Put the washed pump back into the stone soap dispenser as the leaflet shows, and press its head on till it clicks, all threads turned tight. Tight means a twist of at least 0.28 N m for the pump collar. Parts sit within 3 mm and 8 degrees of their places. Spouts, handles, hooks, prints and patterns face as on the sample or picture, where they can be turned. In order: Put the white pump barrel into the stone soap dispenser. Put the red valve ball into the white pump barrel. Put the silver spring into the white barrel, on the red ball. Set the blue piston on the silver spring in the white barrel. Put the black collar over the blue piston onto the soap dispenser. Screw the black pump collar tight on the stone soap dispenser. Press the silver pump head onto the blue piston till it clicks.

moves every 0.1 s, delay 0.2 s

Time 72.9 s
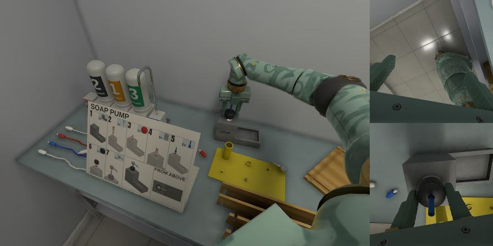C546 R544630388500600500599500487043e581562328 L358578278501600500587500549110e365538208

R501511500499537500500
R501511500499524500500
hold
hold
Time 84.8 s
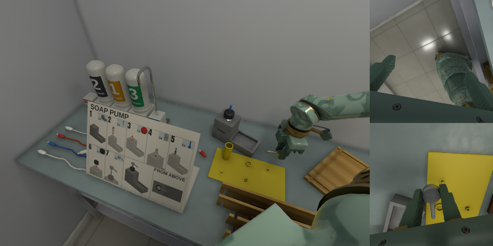C546 R584640347500600499498499400026e616539301 L358578278501600499587500549110e365538207

R462469533500454500500
R463471533500454500500e480531521
R465472533500453500500e476524524
R466473532500452500500
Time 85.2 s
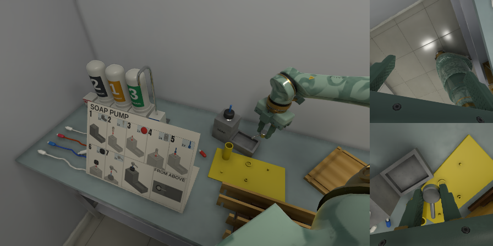C546 R566625362500600499565499424026e610552307 L358578278500600499587500549110e365538207

R469476529500453500500
R472478528500453500500
R475479526500452500500
R479481524500452500500
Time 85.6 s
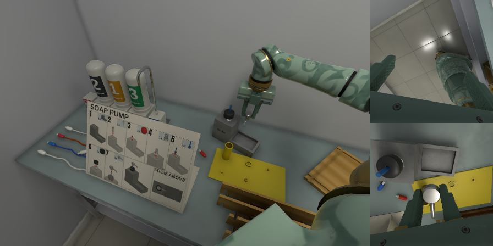C546 R553615374500600499598500482026e598557318 L358578278500600499587500549110e365538207

R482484522500453500500
R486487519500453500500
R490489516500453500500
R494494512500456500500
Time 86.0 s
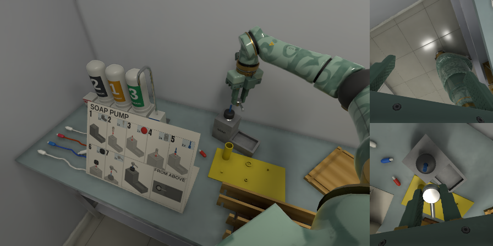C546 R546609383501600499591500540026e590556324 L358578278500600499587500549110e365538207

R497500509500462500500
R499506504500475500500
R500508501500489500500
R500506500500497500500
